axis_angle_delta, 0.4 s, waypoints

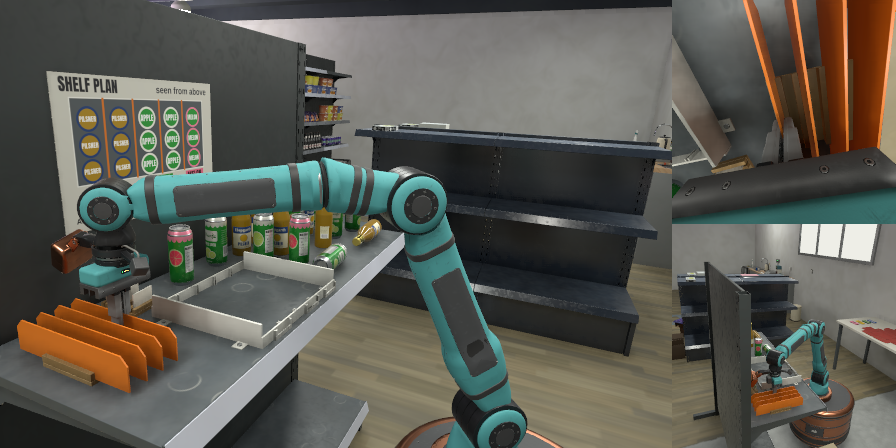R 727 449 48, 0 0 -100, 6 100 0, 3. Base. Camera 98 1011 460, 34 -90 -26, -93 -36 4

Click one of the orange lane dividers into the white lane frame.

position: 0.0 0.1 1.2; rotation: 0.24 -0.97 0.00 0.1; gripper: 0.0
base: 0.0 0.0 0.0
